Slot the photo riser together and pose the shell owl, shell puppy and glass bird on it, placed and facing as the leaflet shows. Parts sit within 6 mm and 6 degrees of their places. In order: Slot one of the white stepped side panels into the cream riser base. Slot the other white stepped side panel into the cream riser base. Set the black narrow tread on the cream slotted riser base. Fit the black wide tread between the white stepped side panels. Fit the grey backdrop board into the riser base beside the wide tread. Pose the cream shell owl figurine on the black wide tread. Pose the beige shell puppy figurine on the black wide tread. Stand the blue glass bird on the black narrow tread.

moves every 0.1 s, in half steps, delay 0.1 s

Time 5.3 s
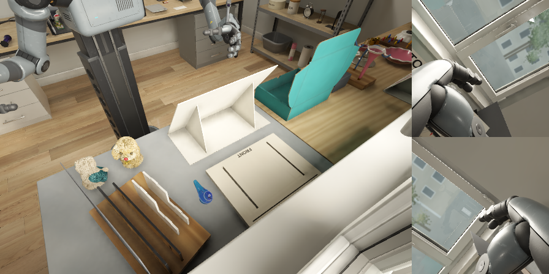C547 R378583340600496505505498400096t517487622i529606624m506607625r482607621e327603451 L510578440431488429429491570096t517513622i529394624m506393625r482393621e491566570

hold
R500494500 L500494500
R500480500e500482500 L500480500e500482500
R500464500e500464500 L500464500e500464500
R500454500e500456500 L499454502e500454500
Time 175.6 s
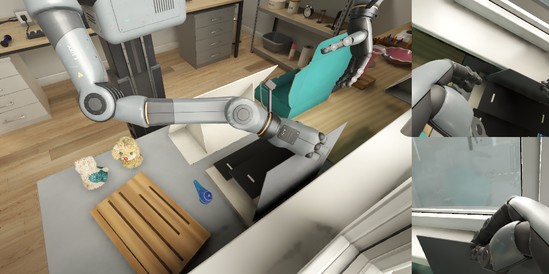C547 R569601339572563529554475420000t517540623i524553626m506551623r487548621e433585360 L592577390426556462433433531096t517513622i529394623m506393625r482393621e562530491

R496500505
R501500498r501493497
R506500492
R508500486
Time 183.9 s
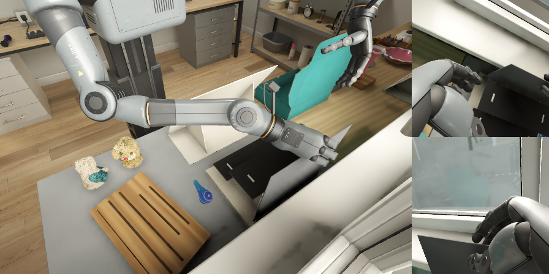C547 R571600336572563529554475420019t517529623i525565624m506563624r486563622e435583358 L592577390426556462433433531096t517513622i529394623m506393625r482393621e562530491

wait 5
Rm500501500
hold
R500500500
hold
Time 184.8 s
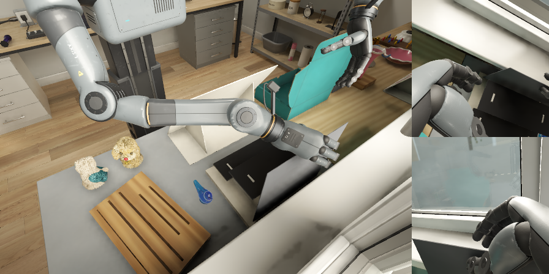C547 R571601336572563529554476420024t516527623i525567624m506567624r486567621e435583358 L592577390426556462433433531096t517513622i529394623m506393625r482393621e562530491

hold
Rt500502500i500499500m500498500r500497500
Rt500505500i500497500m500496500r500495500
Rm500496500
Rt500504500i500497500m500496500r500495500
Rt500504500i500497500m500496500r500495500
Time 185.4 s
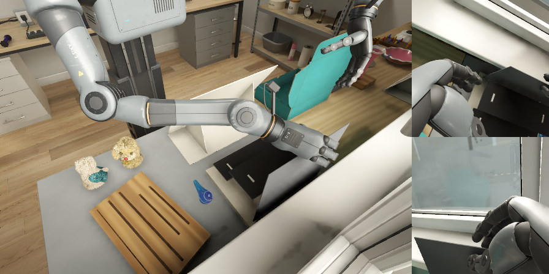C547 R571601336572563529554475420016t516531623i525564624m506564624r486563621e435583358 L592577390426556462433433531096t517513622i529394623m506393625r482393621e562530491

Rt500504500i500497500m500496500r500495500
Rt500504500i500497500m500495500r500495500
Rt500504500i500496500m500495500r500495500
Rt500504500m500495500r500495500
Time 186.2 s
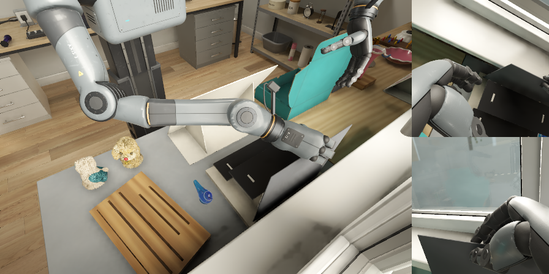C547 R571600336572563529554475420000t517539624i524556625m506553625r487552621e435583358 L592577390426556462433433531096t517513622i529394623m506393625r482393621e562530491

Rt503523490i499489495m500494496
Rt506536480i498481491m500490494
R500500500t506538477i498478489m500488493
Ri498477488m500487493r501493497
Ri498476488m500486493
hold
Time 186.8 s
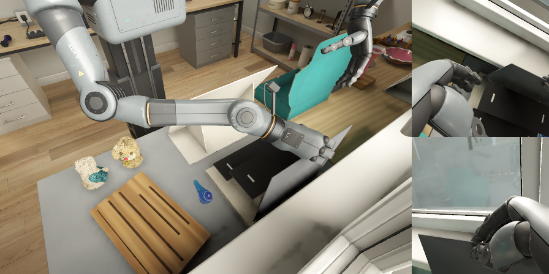C547 R571601336572563529554476420000t517543623i524556624m506553624r487550621e435583358 L592577390426556462433433531096t517513622i529394623m506393625r482393621e562530491

hold
R495498507
R490498513
R488498517
R488498519
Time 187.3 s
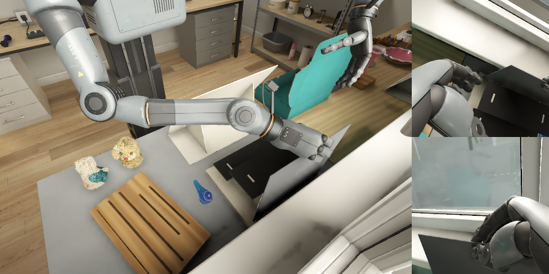C547 R570601338572563529554475420000t517542623i524556624m506553625r487550621e434584359 L592577390426556462433433531096t517513622i529394623m506393625r482393621e562530491

R488500519
R489500515
R498500505
R502500496i498479489r501493496
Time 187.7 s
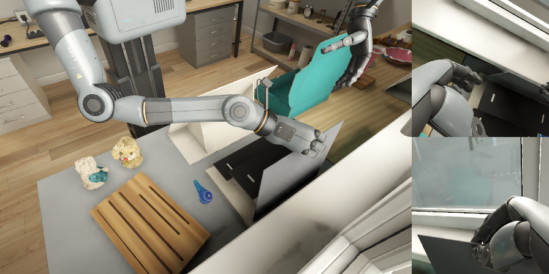C547 R568601341572563529554475420000t516542623i524555624m506553625r487550622e432586361 L592577390426556462433433531096t517513622i529394623m506393625r482393621e562530491

R507500490
R508500486
R508498486
R507498488
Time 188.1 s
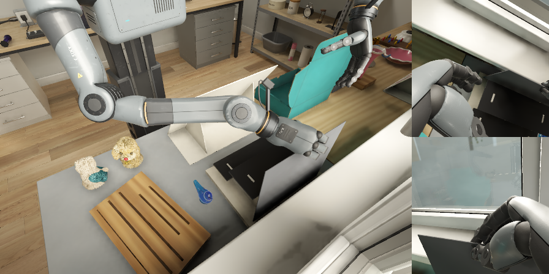C547 R569601339572563529554475420000t516542623i524555624m506552625r487550621e434584360 L592577390426556462433433531096t517513622i529394623m506393625r482393621e562530491

R507500490
R504500491
R503500493
R503500493
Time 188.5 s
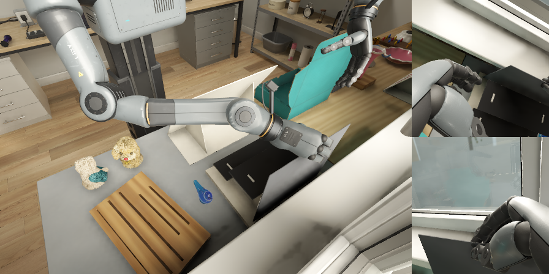C547 R571601337572563530554476420000t517542623i524556624m506552625r487549621e435583359 L592577390426556462433433531096t517513622i529394623m506393625r482393621e562530491

hold
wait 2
Rt503520491i499488495m500493496r500497499
Rt501500500i500499500m500499500r500499500
Rt500499500i500501500m500501500r500501500
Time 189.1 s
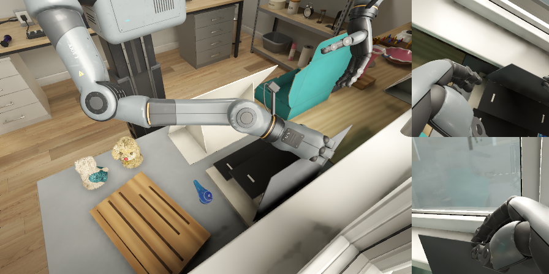C547 R571601336572563529554476420000t517542623i524556624m506552625r487550621e435583359 L592577390426556462433433531096t517513622i529394623m506393625r482393621e562530491

R500500500t500499500i500502500m500502500r500502500
Rt499499500i500502500m500502500r500503500
Rt499498500i500502500m500503500r500503500
Rt499490500i501509500m500510500r499511500
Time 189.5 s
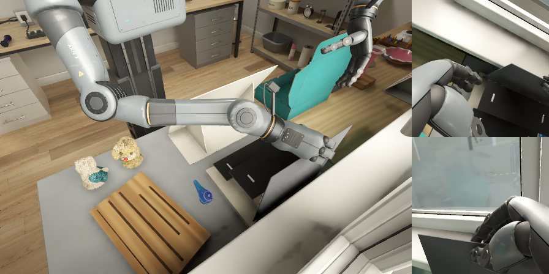C547 R571601336572563529554475420001t517539623i525559625m506555625r487552621e435583359 L592577390426556462433433531096t517513622i529394623m506393625r482393621e562530491

Rt500487500i501511500m500512500
Rt500490500i501508500r499509500
Ri500502500r499508500
Ri500499500
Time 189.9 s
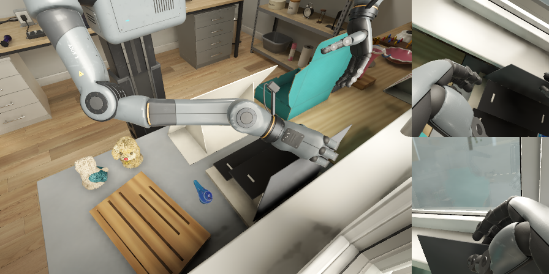C547 R571601336572563529554475420024t516527623i525569625m506566625r486563621e435583359 L592577390426556462433433531096t517513622i529394623m506393625r482393621e562530491

hold
Ri500499500r500501500
Rt501500500
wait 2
Rt500504500i500496500m500494499r500495500
hold
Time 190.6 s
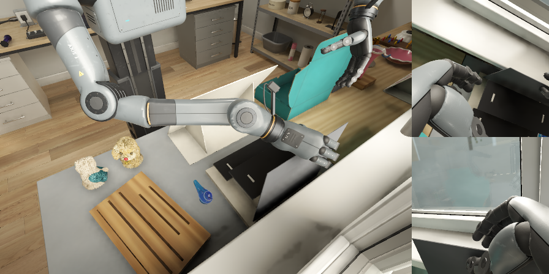C547 R571601336572563529554475420024t517527623i525567625m506567625r486567621e435583359 L592577390426556462433433531096t517513622i529394623m506393625r482393621e562530491

Rt500504500i500495500r500495500
Rt500504500i500495500m500496500r500495500
Ri500495500m500496500r500495500
Rt500503500i500495500m500496500r500495500
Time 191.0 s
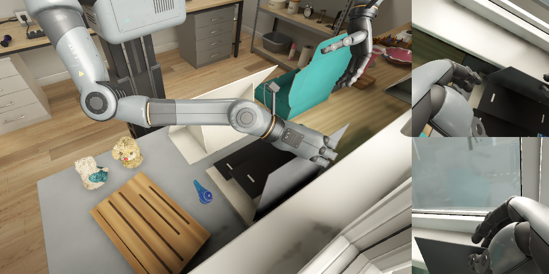C547 R571601336572563529554475420014t517531623i525562625m506561624r486561621e435583359 L592577390426556462433433531096t517513622i529394623m506393625r482393621e562530491

Rt500504500i500495500m500496500r500495500
Ri500495500m500496500r500495500
Rt500504500i499495500m500496500r500495500
Rt500504500i500496500m500496500
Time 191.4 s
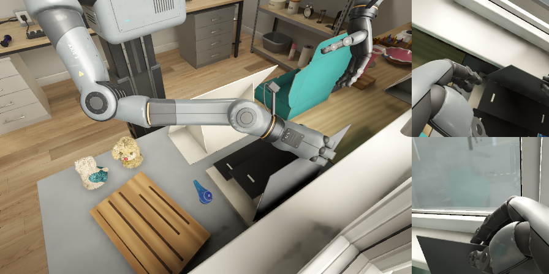C547 R571601336572563529554475420003t517536623i524555625m506555624r487554621e435583359 L592577390426556462433433531096t517513622i529394623m506393625r482393621e562530491

Rt500501500i500499499m500501500r500496500
Rt501515494i499490495m500497498r500496500
Rt504530485i499482491m500493496
Rt506538477i498476487m500490494
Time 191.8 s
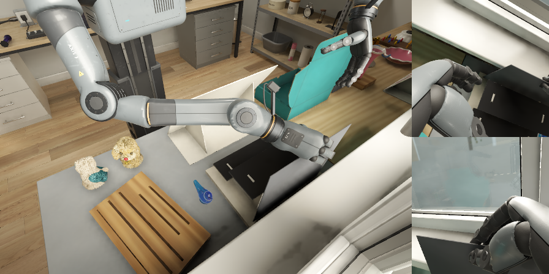C547 R571601336572563529554476420000t517538623i524554625m506553624r487550621e435583359 L592577390426556462433433531096t517513622i529394623m506393625r482393621e562530491

Rt506536479i498475487
Ri498474486m500491495r501493497
hold
hold
R495498507r500496498
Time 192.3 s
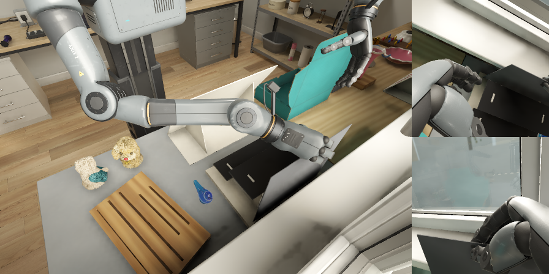C547 R571601336572563529554476420000t517541622i524554625m506551623r487548621e435583359 L592577390426556462433433531096t517513622i529394623m506393625r482393621e562530491

R490498513e490504498
R488498517
R488498519
R488498517
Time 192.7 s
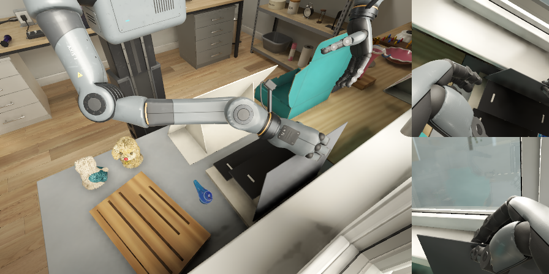C547 R569601340572563529554475420000t517541622i524553624m506551623r487549621e433585360 L592577390426556462433433531096t517513622i529394623m506393625r482393621e562530491

R492500514
Ri498475487r500494497
R501500498
R505500489
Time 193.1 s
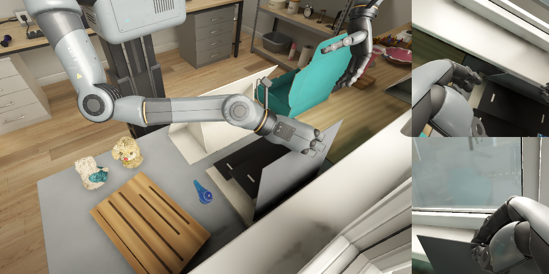C547 R568601341572563529554475420000t517540622i524553624m506551623r487549621e432585360 L592577390426556462433433531096t517513622i529394623m506393625r482393621e562530491

R508498486
R508498486
R508498486
R507500490
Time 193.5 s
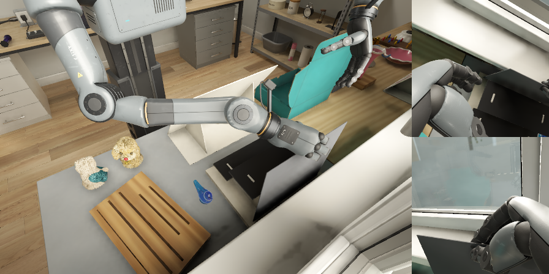C547 R570601338572563529554476420000t517540622i524553625m506551623r487548621e434584359 L592577390426556462433433531096t517513622i529394623m506393625r482393621e562530491

R506500492
R503500493
R502498495
hold
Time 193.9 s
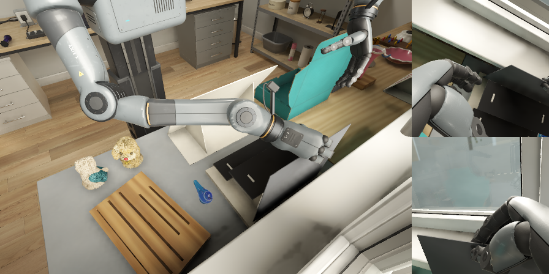C547 R571601337572563529554476420000t517540622i524554625m506551623r487548621e435583359 L592577390426556462433433531096t517513622i529394623m506393625r482393621e562530491

hold
hold
R501500498
hold
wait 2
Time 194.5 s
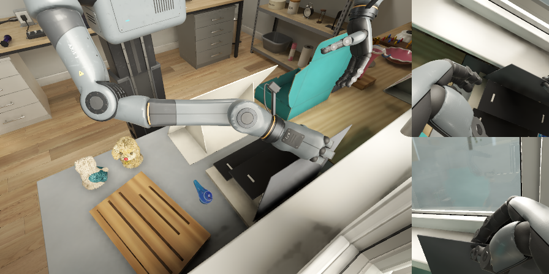C547 R572601336572563529554476420000t517540622i524554625m506551623r487548621e436583359 L592577390426556462433433531096t517513622i529394623m506393625r482393621e562530491

hold
R498498499t503519492i499486494m500496498r500497499
Rt501500500i500499500m500499500r500499500
Rt500499500i500501500m500501500r500501500
R500500500t500499500i500502500m500502500r500502500
Rt500499499i500502499m500503499r500503500
Ri500502500m500503500r500503500
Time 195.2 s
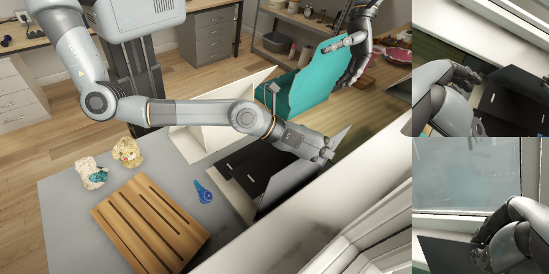C547 R571601336572563529554476420000t517537623i524555625m506552623r487549621e436583358 L592577390426556462433433531096t517513622i529394623m506393625r482393621e562530491

Rt499491500i501510500m500509501r499511500
Rt499489501i501511500m500512502r499516501
Rt500491501r499513500
Rt500496501r499508500
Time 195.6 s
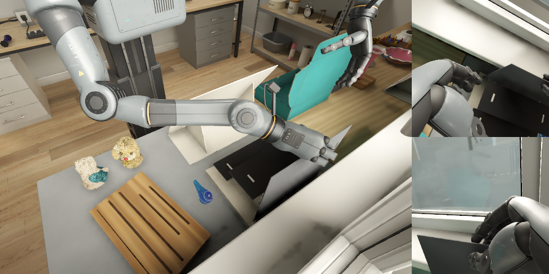C547 R571601336572563529554475420015t517531623i525564625m506561624r486559621e436583358 L592577390426556462433433531096t517513622i529394623m506393625r482393621e562530491

Ri500501500m500502500
Rm500501500
hold
hold
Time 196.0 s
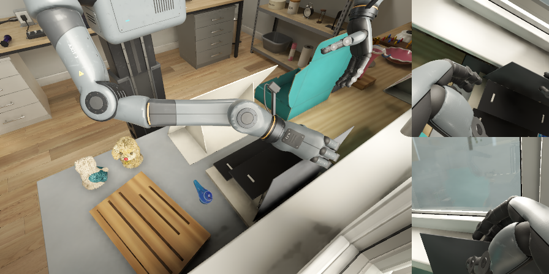C547 R571601336572563529554475420024t517527624i525567625m506567624r486567621e436583358 L592577390426556462433433531096t517513622i529394623m506393625r482393621e562530491

hold
Rt500506500i500495500m500495500r501494500
hold
Ri499495500m500495500r501494500
Rt500505500i499495500m500495500r501494499
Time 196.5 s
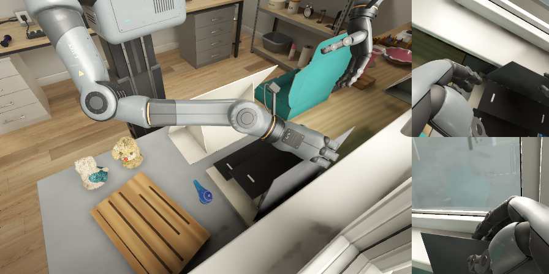C547 R571601336572563529554475420017t517531624i525564625m506563625r486563621e436583358 L592577390426556462433433531096t517513622i529394623m506393625r482393621e562530491

Rt500504500i499495500m500495500r501494500
Rt500505500i499494500m500495500r501494500
Rt500505500i499494500m500495500r500495500
Rt500505500i499494500m500495500r500496500
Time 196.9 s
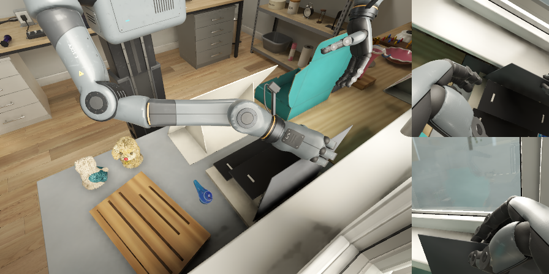C547 R571601336572563529554475420006t517536624i524558625m506557625r487556621e436583358 L592577390426556462433433531096t517513622i529394623m506393625r482393621e562530491

Rt500505500i500495500m500495500
Rt502515494i499491496m500497498r500496500
Rt504530485i499482491m500494495
Rt506540475i498475486m500491493
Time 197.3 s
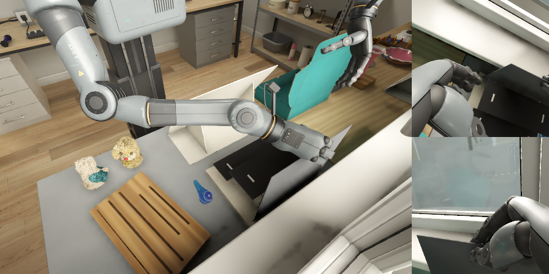C547 R571601336572563529554476420000t517540624i524555625m506552624r487551621e436583358 L592577390426556462433433531096t517513622i529394623m506393625r482393621e562530491

Rt506537477
Rt506536478i498473486m500489495r501492496
hold
hold
hold
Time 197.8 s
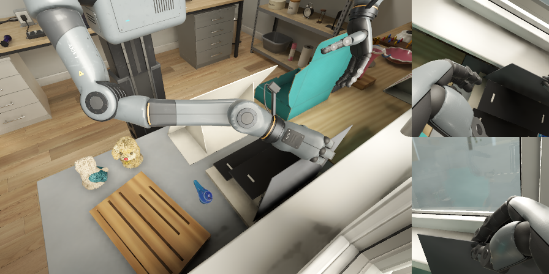C547 R571601336572563529554476420000t517542622i524555625m506552624r487549621e436583358 L592577390426556462433433531096t517513622i529394623m506393625r482393621e562530491

R494498508
R489498515
R486498518
R485498520
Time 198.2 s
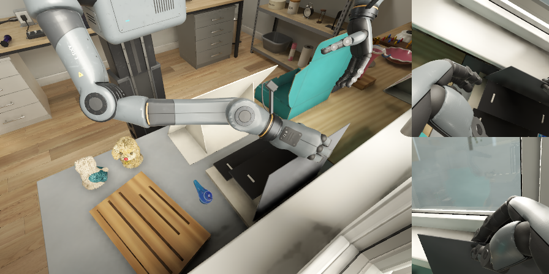C547 R570601338572563529554475420000t517542623i524555625m506552624r487549621e434584360 L592577390426556462433433531096t517513622i529394623m506393625r482393621e562530491

R488500519
R492500514
R498500505
R502500496
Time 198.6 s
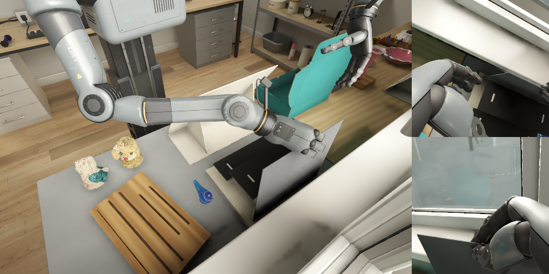C547 R568601341572563529554475420000t517541623i524554625m506552624r487550621e432586361 L592577390426556462433433531096t517513622i529394623m506393625r482393621e562530491

R507500490
R508498486
R508498486
R507498488e507488488
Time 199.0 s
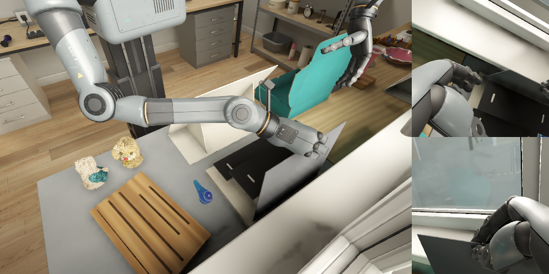C547 R569601339572563529554475420000t517541623i524554625m506552624r487549621e433585360 L592577390426556462433433531096t517513622i529394623m506393625r482393621e562530491

R507500490
R504500491
R503498493
R502498495
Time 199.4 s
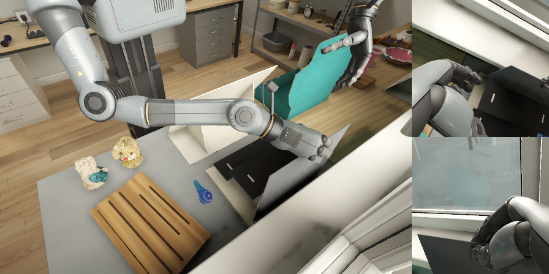C547 R571601337572563529554476420000t517541623i524554625m506552624r487549621e435583358 L592577390426556462433433531096t517513622i529394623m506393625r482393621e562530491

R502500496
hold
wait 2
R501498498m500491495
hold
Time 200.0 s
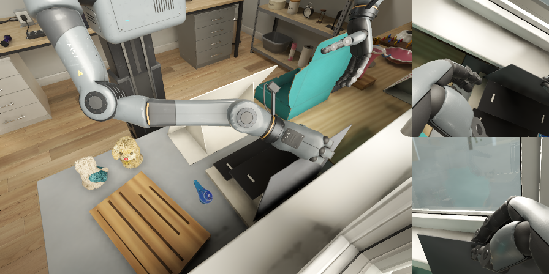C547 R571601336572563529554476420000t517541623i524554625m506552624r487548621e435582358 L592577390426556462433433531096t517513622i529394623m506393625r482393621e562530491

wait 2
Rt503520491i499486494m500495498r500497498
Rt501500500i500499500m500499500r500499500
Rt500499500i500501500m500501500r500501500
Rt500499500i500502500m500502500r500502500
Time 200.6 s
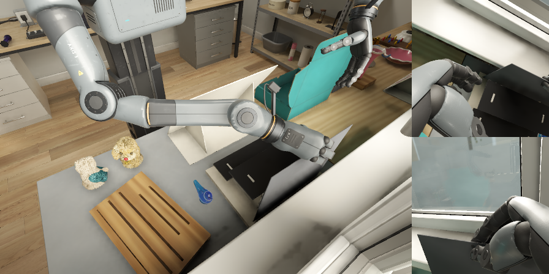C547 R571601336572563529554476420000t517539623i524555625m506552624r487549621e435582358 L592577390426556462433433531096t517513622i529394623m506393625r482393621e562530491

Rt500499499i500502499m500503499r500503500
Ri500502500m500503500r500503500
Rt500492500i501508500m500509501r499511500
Rt500489501i501510500m500512501r499515500
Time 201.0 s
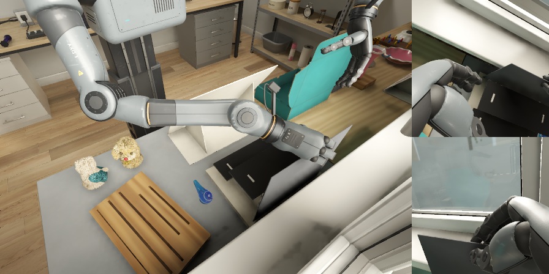C547 R571601336572563529554475420002t517538623i524558625m506555623r487551621e435582358 L592577390426556462433433531096t517513622i529394623m506393625r482393621e562530491

Rr499512500
Rr499508500
Ri500501500
hold
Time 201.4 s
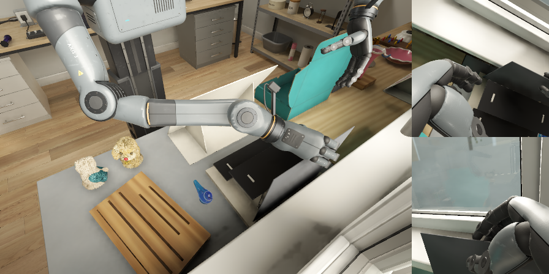C547 R571601336572563529554475420023t517528624i525567625m506566624r486566621e435582358 L592577390426556462433433531096t517513622i529394623m506393625r482393621e562530491

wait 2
Rt500506500i499494500m500495500r500495500
hold
Ri499494500m500495500r500495500
Rt500505500i499494500m500495500r500495500
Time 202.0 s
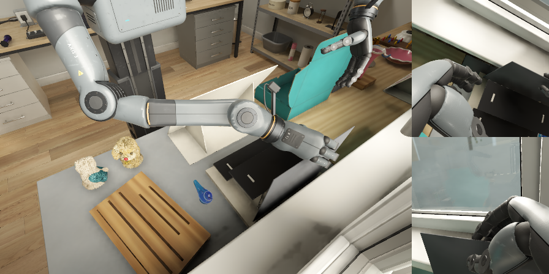C547 R571601336572563529554475420016t517531624i525563625m506563625r486564621e435582358 L592577390426556462433433531096t517513622i529394623m506393625r482393621e562530491

Rt500504500i499494500m500495500r500495500
Rt500504500i499493499m500495500r500495500
Rt500505500i499493499m500495500r500495500
Rt500505500m500495500r500495500
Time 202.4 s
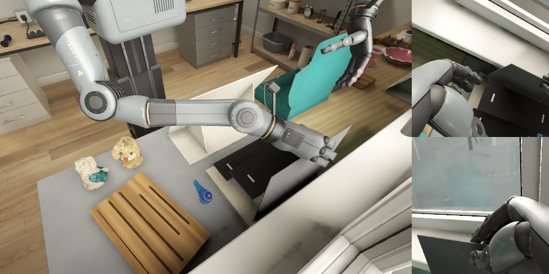C547 R571601336572563529554475420003t517536624i524555625m506557625r486558621e435582358 L592577390426556462433433531096t517513622i529394623m506393625r482393621e562530491

Rt500500499i500500499m500495500r500495500
Rt501515494i499491496m500497498r501494500
Rt504530485i499482491m500494495
Rt506540477i498476488m500491494
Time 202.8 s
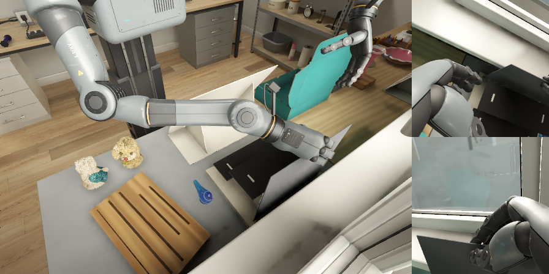C547 R571601336572563529554476420000t517539623i524554624m506552624r487551621e435582358 L592577390426556462433433531096t517513622i529394623m506393625r482393621e562530491

Rt506537479i498475487
hold
Ri498474486r501493497
hold
Rr500495497
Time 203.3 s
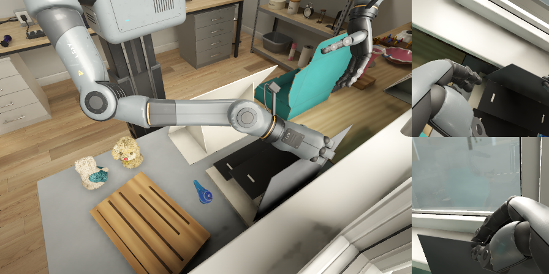C547 R571601336572563529554476420000t517541622i524555625m506552623r487548621e436582358 L592577390426556462433433531096t517513622i529394623m506393625r482393621e562530491

R497500503i498474486r500497498
R492498509
R488498517r500495497
R487498520
R488498519
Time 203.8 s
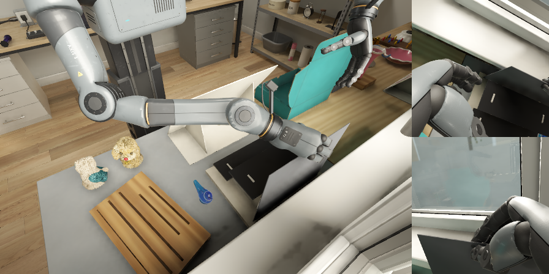C547 R570601339572563529554476420000t517541622i524554625m506552623r487549621e433584360 L592577390426556462433433531096t517513622i529394623m506393625r482393621e562530491

R489500515
R493500510
R499500502
R503500493
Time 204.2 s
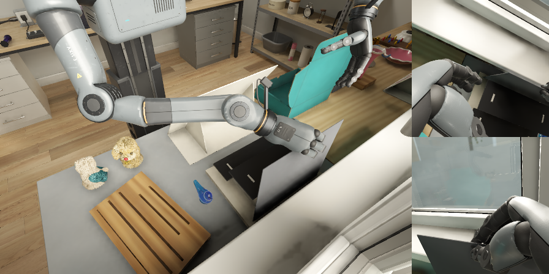C547 R568601341572563529554475420000t517541622i524554624m506552623r487550621e432586361 L592577390426556462433433531096t517513622i529394623m506393625r482393621e562530491

R506500487
R508498486
R508498486
R507498488
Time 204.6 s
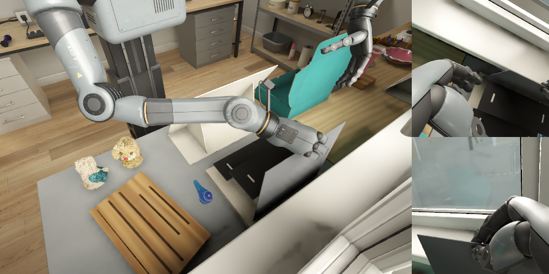C547 R569601339572563529554476420000t517541622i524554624m506552623r487549621e433584360 L592577390426556462433433531096t517513622i529394623m506393625r482393621e562530491

R507500490
R504500491
R502500495
R502500496
